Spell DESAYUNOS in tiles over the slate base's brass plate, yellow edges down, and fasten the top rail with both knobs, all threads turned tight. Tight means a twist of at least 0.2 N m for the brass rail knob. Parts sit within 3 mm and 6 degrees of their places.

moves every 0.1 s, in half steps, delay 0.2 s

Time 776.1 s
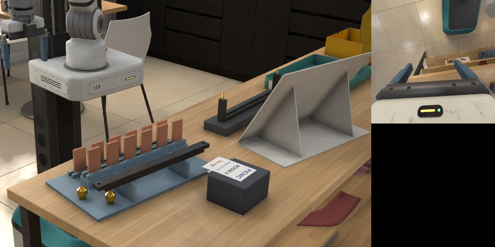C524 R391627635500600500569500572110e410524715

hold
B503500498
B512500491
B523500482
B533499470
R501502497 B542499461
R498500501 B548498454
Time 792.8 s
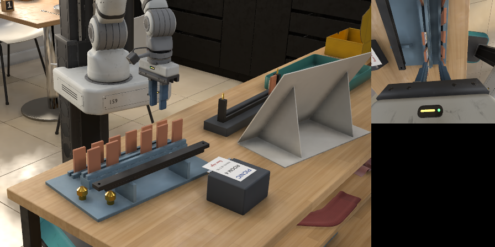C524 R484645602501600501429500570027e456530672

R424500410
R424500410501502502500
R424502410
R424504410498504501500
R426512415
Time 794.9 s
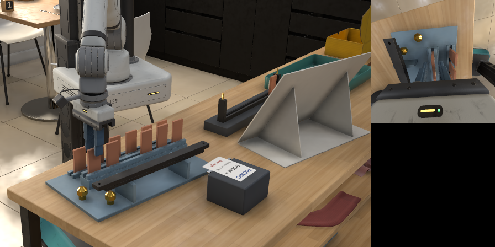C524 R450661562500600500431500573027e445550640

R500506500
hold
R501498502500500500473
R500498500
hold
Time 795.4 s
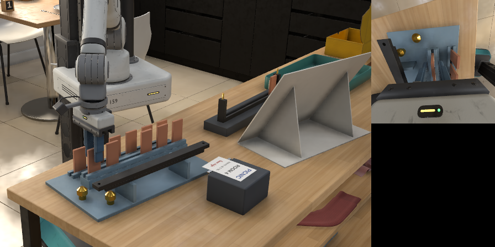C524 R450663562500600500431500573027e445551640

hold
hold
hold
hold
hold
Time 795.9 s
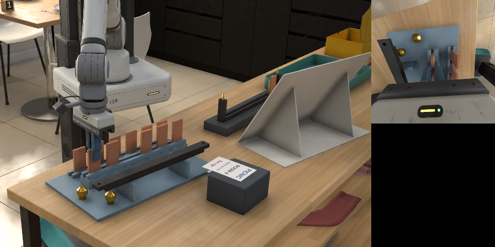C524 R450663562500600500431500573006e445551640

R500486500
R500472500
R500450500
R501434502
R500418500
R501410504
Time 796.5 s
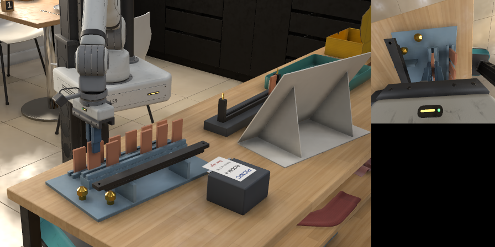C524 R450656562500600500431500573006e445549642

R509410512
R524420527
R546444553
R566470575502498499500
R575490587
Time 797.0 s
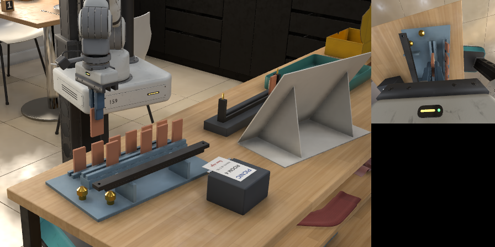C524 R454634568500600500431500573006e446539654

R575498589500498500500
R576500590500498500500
R578498590500496500500
R578498590
R577500588502498499500
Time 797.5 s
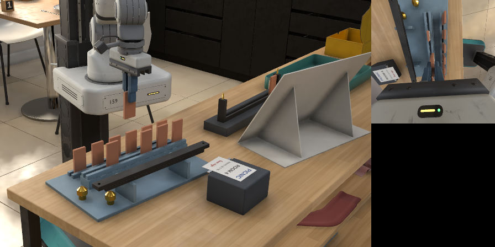C524 R474633590499600499429500571006e452530671

R578500590502498499500
R578500590
R578500590502496499500
R575500589
R577500588
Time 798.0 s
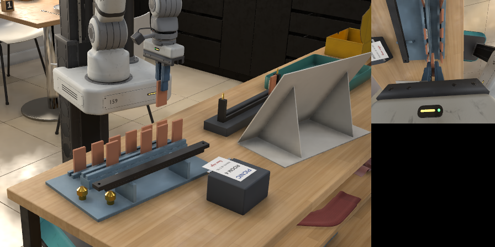C524 R494633614499600500428500569006e456525684

R577500588499498498500
R577500588499496498500
R577498588
R579498587502498499500
R580500589502498499500
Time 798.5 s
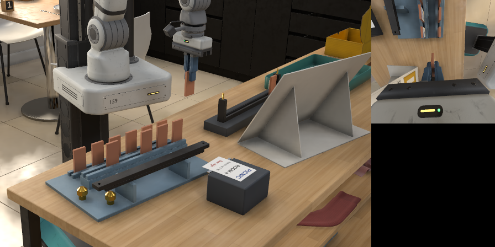C524 R514633636500600499426500568006e459524693

R580500589502496499500
R580500589
R579500587
R579500587501498497500
R579498587
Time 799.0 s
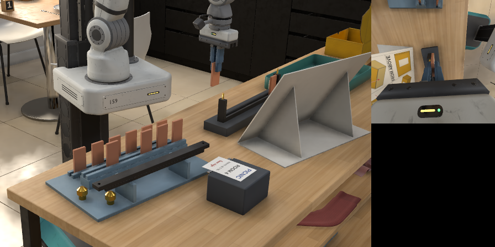C524 R532633657499600500425500566006e464524698

R582498588500496500500
R582500588
R582500588
R580500589501498497500
R580500589501496497500
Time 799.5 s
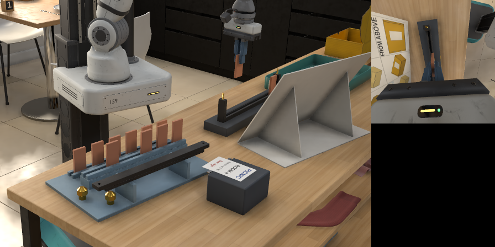C524 R554633682499600499423500564006e476527703

R582502588
R581504586502498499500
R575514582502498499500
R565522573
R546530551
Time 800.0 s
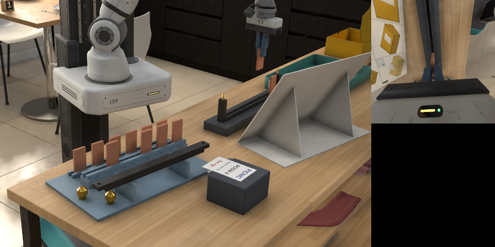C524 R572633703500600500422500563006e487531708

R525530525
R509520507
R501506502500498500500
hold
R499498498
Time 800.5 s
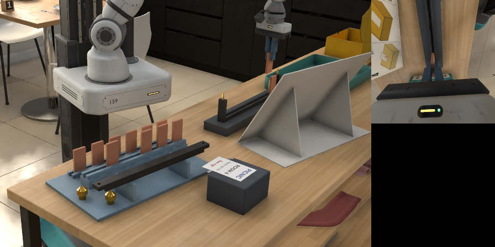C524 R580640712500600500422500562006e497537712

hold
hold
hold
R500514500499500498500
R500532500
R501548502
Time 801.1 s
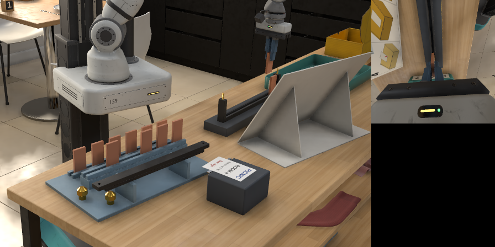C524 R580640712500600500421500562006e497537712

R501558502
R500562500
R500560500
R500550500
R501538502
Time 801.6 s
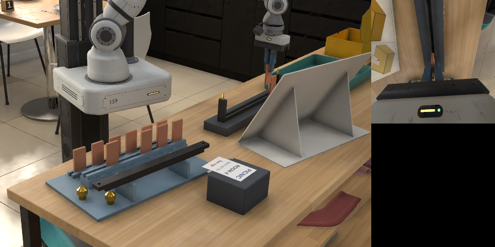C524 R580653712500600500421500562006e503542712

R501526502
R501520502
R501516502
R503514503
R503512503
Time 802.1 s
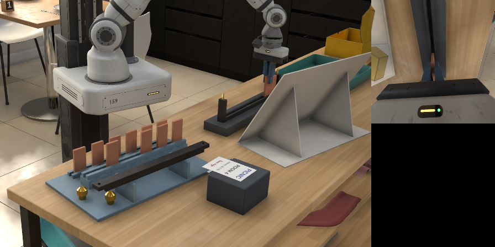C524 R580662712500600500421500562006e507545713

R501510502
R500506500
hold
hold
R500504500500502500518
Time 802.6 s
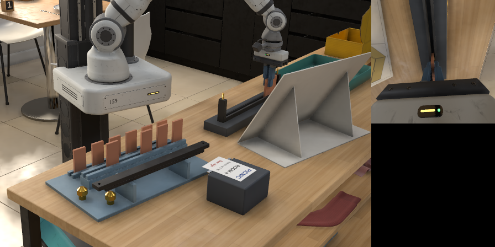C524 R580664713500600500421500562006e508546713

hold
R500504500500500500500
hold
hold
hold
hold
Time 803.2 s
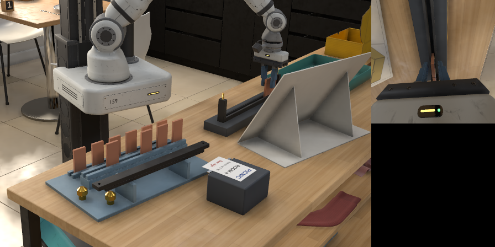C524 R581664713500600500421500562024e508546713

hold
R500478500
R499456498
R496432495
R489420489500500500503
R472428468500502500500
R452448444
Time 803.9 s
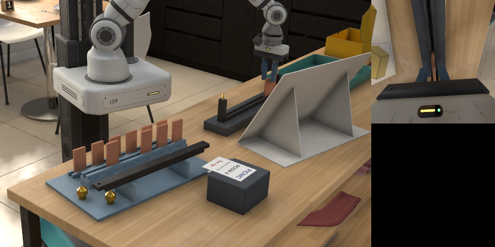C524 R580655712501600500421500562024e502541712

R437472422500504500500
R432486413
R426496411501504502500
R426500409
R426500409498504501500
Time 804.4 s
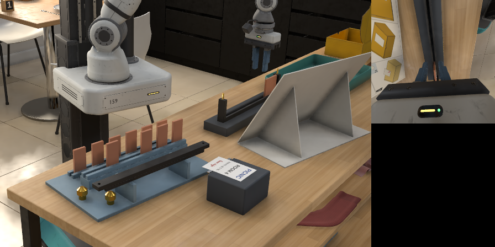C524 R566645695501600500423501564027e488532705

R426500411498504501500
R426500411
R426500411501504502500
R426500409
R426500411498504501500
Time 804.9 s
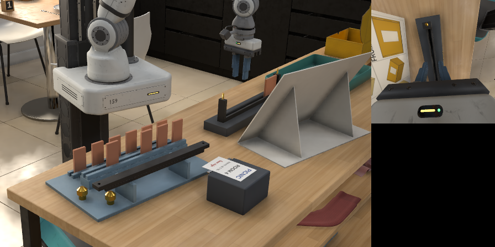C524 R548645672501600500425500566027e477528697

R428500410
R427500408498504501500
R427500408
R426500409501504502500
R428498410
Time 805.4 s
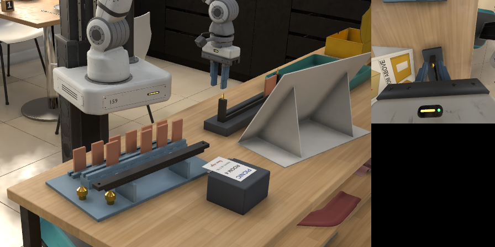C524 R531645651501600500427500568027e471527692

R427498408498504501500
R427500408498504501500
R427500408498504501500
R427502408
R428504410499504503500
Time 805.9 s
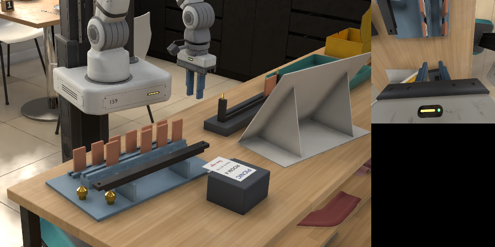C524 R510645625501600501429500571027e464528681

R432512415
R440522423498504501500
R459528445
R478526470
R494518490
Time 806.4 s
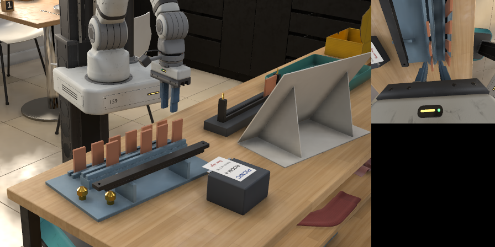C524 R493648604500600500431500573027e461532669

hold
hold
hold
hold
hold
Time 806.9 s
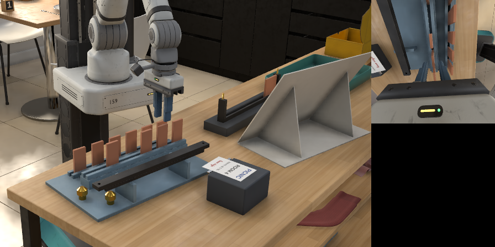C524 R491651601500600500431500573027e461533668

R501514502
R501530502
R500544500
R500546500
R500540500
R500530500
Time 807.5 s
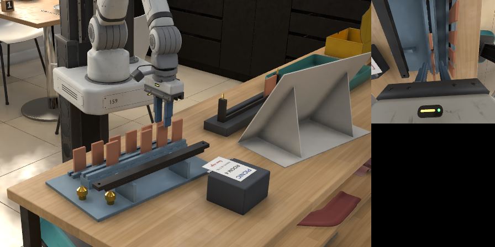C524 R491658601500600500431500573027e463536664

R500516500
R500506500
hold
R500500500502500499473
hold
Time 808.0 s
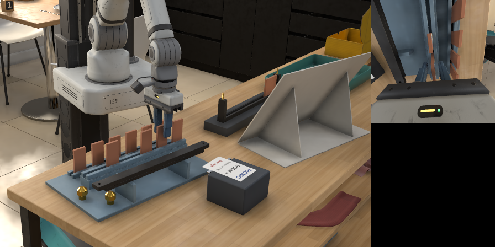C524 R491663602500600500432500573027e464537661

hold
hold
hold
hold
hold
